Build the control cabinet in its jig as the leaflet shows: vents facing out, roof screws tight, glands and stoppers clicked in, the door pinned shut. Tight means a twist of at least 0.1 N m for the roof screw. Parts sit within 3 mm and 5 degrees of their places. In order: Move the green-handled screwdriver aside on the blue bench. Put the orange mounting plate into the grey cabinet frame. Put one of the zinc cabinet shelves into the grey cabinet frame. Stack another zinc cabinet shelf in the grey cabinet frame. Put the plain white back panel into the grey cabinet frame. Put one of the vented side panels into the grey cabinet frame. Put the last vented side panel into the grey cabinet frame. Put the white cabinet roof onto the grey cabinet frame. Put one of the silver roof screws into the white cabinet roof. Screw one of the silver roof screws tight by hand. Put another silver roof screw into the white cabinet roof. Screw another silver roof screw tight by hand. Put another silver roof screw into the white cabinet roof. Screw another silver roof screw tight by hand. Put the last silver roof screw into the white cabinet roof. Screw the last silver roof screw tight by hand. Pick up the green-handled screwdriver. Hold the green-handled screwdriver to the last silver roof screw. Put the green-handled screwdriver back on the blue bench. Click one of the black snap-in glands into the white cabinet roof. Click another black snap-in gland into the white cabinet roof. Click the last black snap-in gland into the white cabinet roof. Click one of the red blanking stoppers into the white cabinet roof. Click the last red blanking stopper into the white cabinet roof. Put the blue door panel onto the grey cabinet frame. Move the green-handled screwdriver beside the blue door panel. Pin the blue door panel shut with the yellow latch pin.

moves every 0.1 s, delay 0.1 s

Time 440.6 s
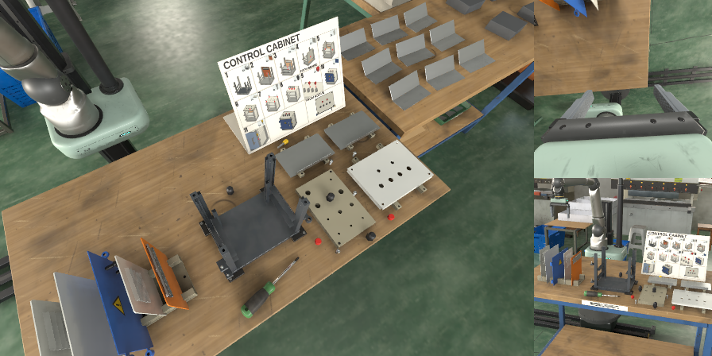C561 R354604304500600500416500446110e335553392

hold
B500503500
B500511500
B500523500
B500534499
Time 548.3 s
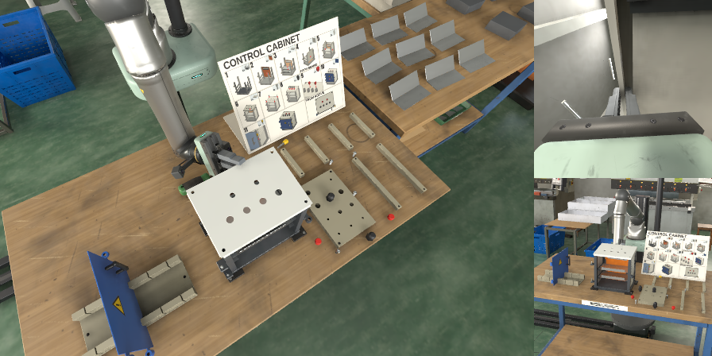C561 R489627327574457448525589462010e432565378

hold
hold
R499499501500500500515
R499497502500500500508
R499496502
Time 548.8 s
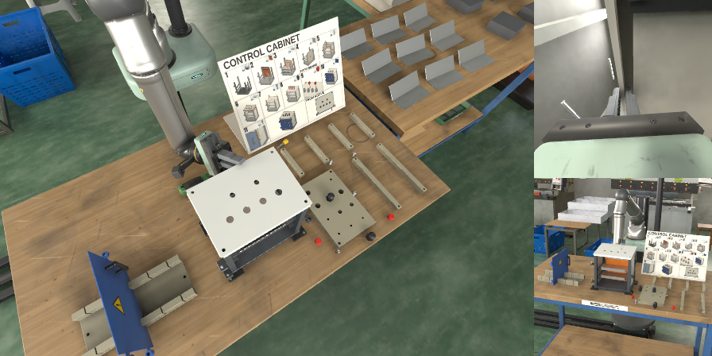C561 R489626328574457448525589462024e432564378

R499497501
R499498501500500500506
hold
hold
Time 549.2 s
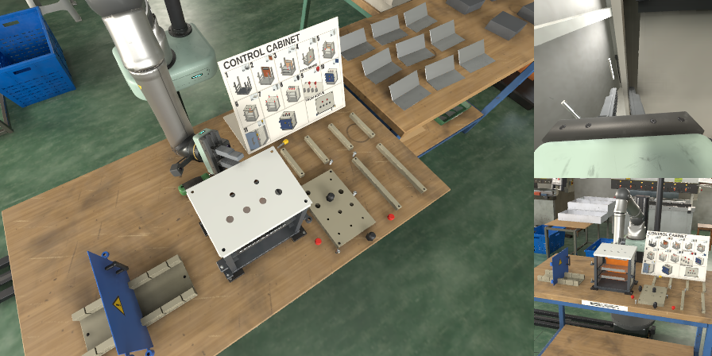C561 R488625328574458448524589462024e432563379

R500499500
R500499500502500502500
R500500501505500504500
R499500502507500504500
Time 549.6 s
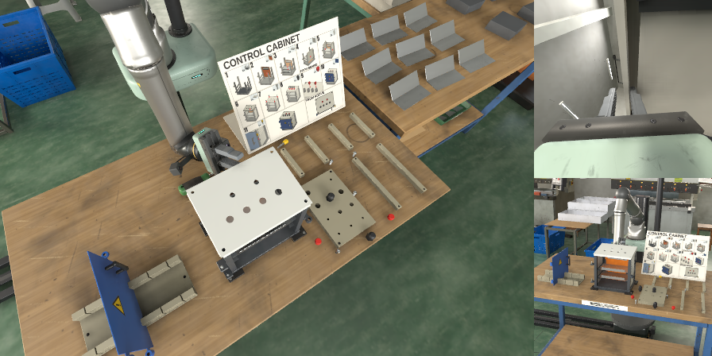C561 R488625328575461447522591464024e432562379

R498500502508500505500
R498500502508501506500
R498500503508501505500
R499501503508500505500
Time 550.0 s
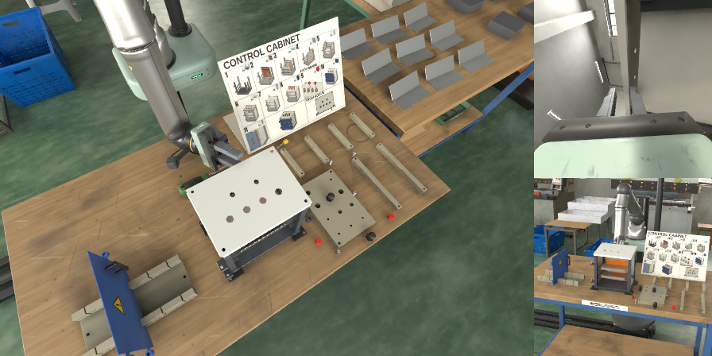C561 R488626329577473442515596476024e429555384

R499502502507500505500
R499504501504500503500
R500506501502500501500
R500507501501500501500
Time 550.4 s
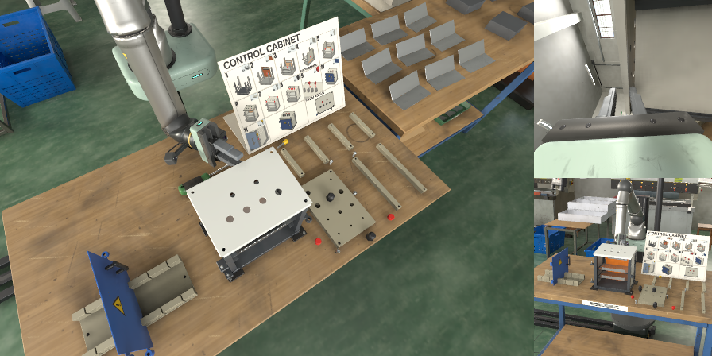C561 R488627330578482440510598484024e428551387

R500507500501500501500
R499506500
R499505500
R500504500
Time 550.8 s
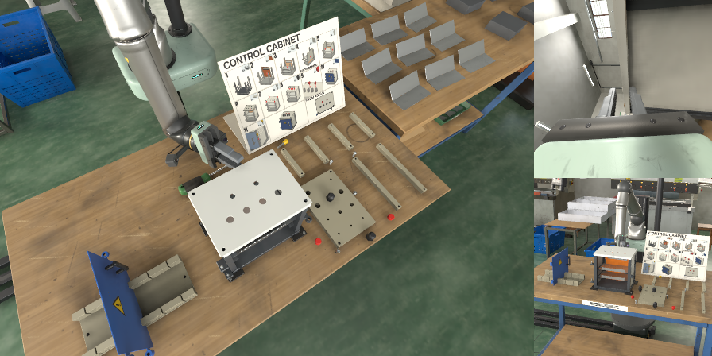C561 R487630330578484440509599485024e428552386

R500504500
hold
hold
hold
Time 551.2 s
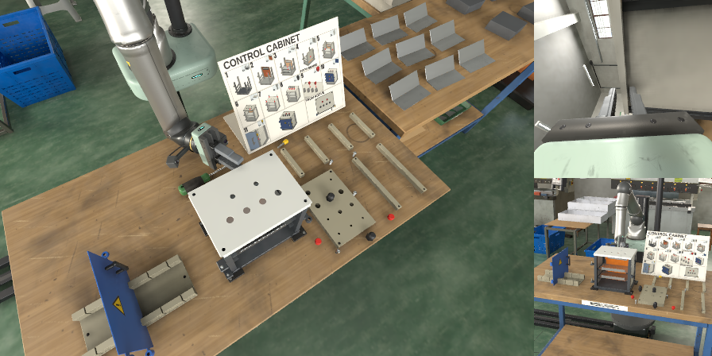C561 R487632330578484440509598485024e429554385

R496501503
R491502507
R487502512
R489502515499499502500
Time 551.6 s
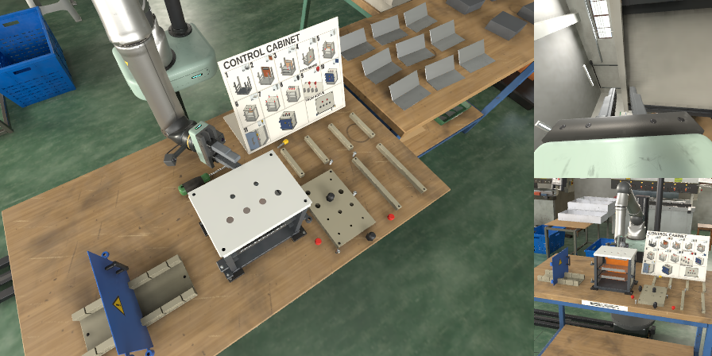C561 R484632333578484440509599485024e427553385

R509497516498498510500
R532490516496497518500e511472536
R543486520495496522500e512467546
R544486522495496523504
